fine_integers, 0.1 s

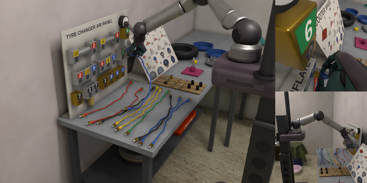R 706 -158 991, 46 15 -87, -2 -98 -17, 2, tips 16 34 107, 18 57 108, 6 45 62, -10 42 56, -22 41 51. Base. Camera -173 1310 1616, 44 -78 -45, -87 -50 1
70587,-15778,99071,-28882,877,-7101,189,1615,3429,10665,1844,5709,10768,627,4528,6245,-1015,4242,5609,-2181,4145,5138,0,0,0

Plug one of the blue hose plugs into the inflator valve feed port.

70937,-15686,99429,-28830,737,-7238,33,1925,4975,9733,2157,4238,9855,629,4448,6298,-1065,4197,5645,-2108,4059,5221,25,0,1
